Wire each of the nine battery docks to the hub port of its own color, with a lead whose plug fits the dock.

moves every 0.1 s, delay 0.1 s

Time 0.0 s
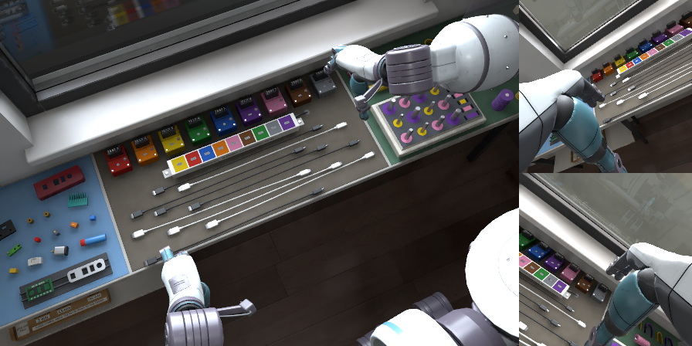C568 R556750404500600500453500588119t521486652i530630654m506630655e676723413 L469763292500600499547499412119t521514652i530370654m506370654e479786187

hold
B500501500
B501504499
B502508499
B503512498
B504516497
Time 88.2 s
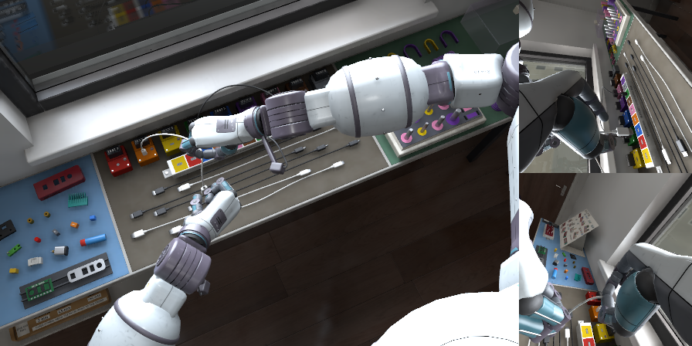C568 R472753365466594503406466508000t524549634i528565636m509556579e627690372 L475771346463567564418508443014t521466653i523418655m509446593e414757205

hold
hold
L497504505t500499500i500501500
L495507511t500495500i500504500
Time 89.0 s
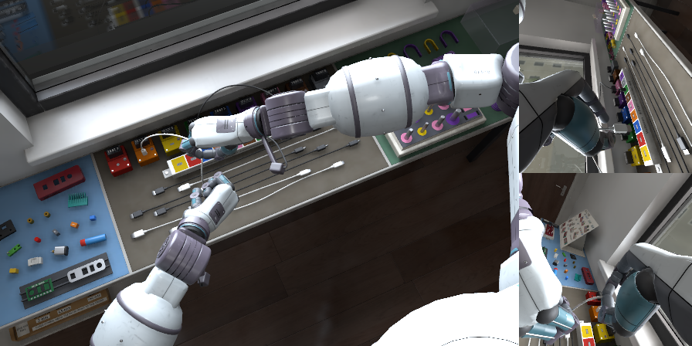C568 R472753365466594503406466508000t524549634i528565636m509556579e627690372 L473774351462568563419508442007t521461653i523422655m509446592e415758208

Lt500496500i501504500
L500501501t500496500i500504500
Lt500496500i500504500
Lt500496500i500504500
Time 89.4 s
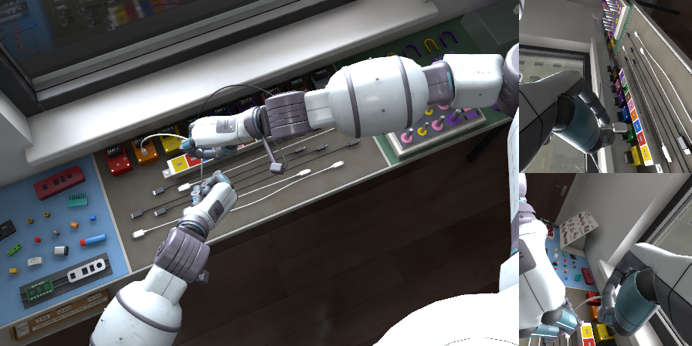C568 R472753365466594503406466507000t524549634i528565636m509556579e627690372 L472774351462568563419508442000t522457653i524427655m509446592e415758208

Lt500496500i501505500
Lt500496500i501505500
Lt500496500i501505500
Lt500496499i500504499
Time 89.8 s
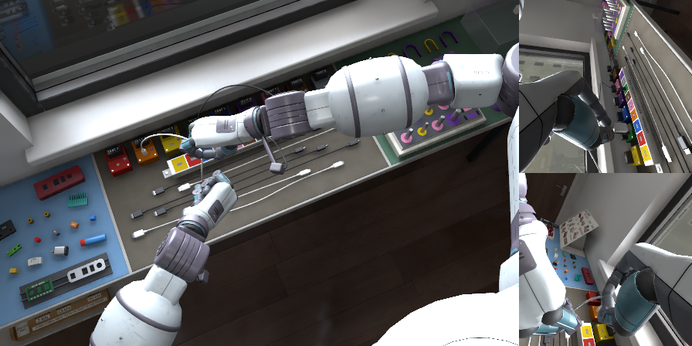C568 R472753365466594503406466507000t524549634i528565636m509556579e627690372 L472774351462568563419508442000t522453653i525431655m509446592e415758208

Lt500494498i501506498m500500497
Li501506498m500501496
Lt500494498
R501501501 L500500501m500500496
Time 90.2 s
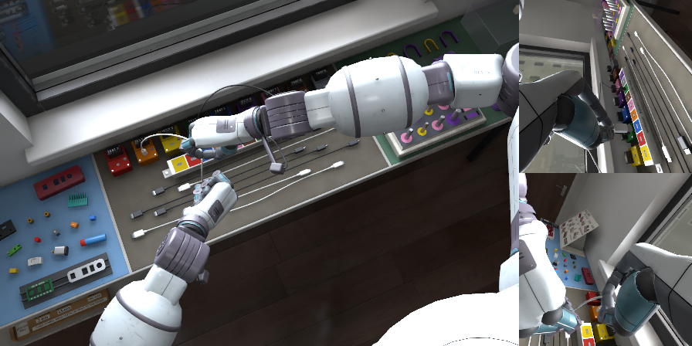C568 R472753365466594503406466508000t524549634i528565636m509556579e627690372 L472774351462568563419508442000t522453653i525432655m509446590e415758208

R503507509500497501500 L503503509500502500500
R505513519500494502500 L506507519501505499500t500493498i501507498m500500497
R505513521499494502500 L507508520501506499500m500499497
R504509518499495501500 L505505516501504499500
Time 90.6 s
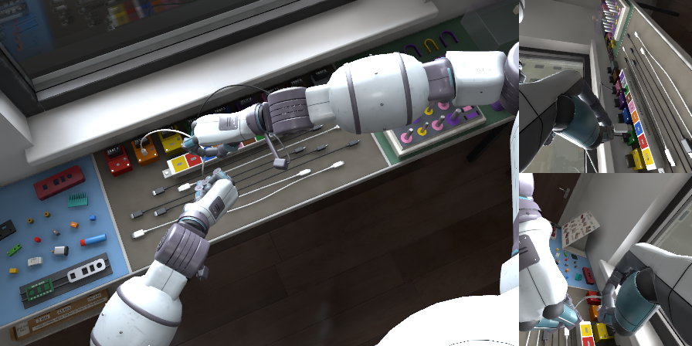C568 R473756368465594502406465503000t524549634i528565636m509556579e627686372 L474776355464567565417509445000t522453653i525432655m509446586e415759212

R504507514500496501500e492476502 L503504511501503499500t500492498i501507498m500499497
R503505513500497501500e498494501 L503503510501503499500
R503507512500497501500e505518499 L504504510500504499500i501508498m500500498
R504506514500497501500 L505504512501504499500
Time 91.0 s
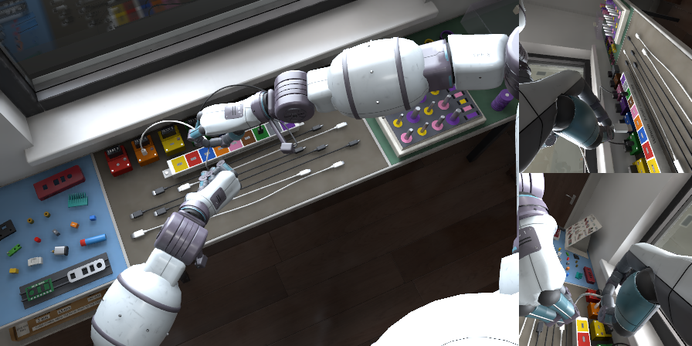C568 R475759375463593499407463498000t524549634i528565636m509556579e624677373 L476778361469567567414511449000t522453654i525432656m509445583e415759216

R504506514500497501500 L504504513501503500500m500500499
R505510516500496501500 L505507514500504499500t500491497m500500499
R505512522500494502500 L506506520501506499500t500490497i501508497
R506516528500492502500 L506509526502507498500m500499499
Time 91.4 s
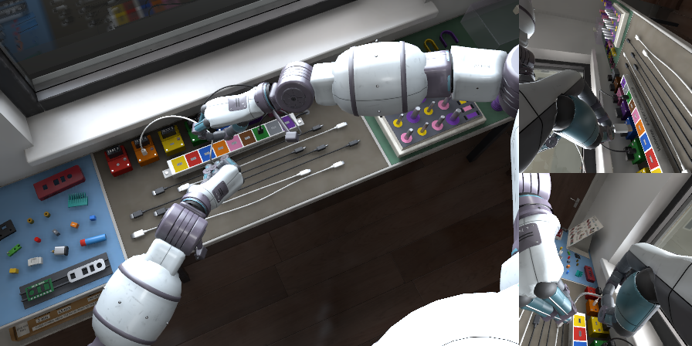C568 R476762381462592497408462493000t524549634i528565636m509556579e629693371 L478780367473567569412512454000t522454654i525433656m509445581e415758221

R506520534499491503500 L506512530501506498500m500499499
R501522540499489503500e480544493 L503514536501505499500m500500498
R496525542500488504500e466536496 L499518539501504499500
R491524538500488504500 L494522535m500500499
